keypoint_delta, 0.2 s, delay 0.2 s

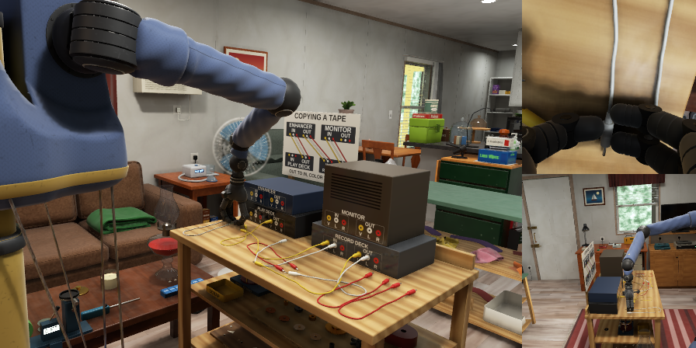R -103 515 1667, -7 99 7, -74 -10 66, 5, tips 0 -16 159, 15 10 160, -15 13 160. Base. Camera 1319, 1 18 98, 100 -3 0

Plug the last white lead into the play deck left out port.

R500501500496499503504500496t500503498i500499498m500497499
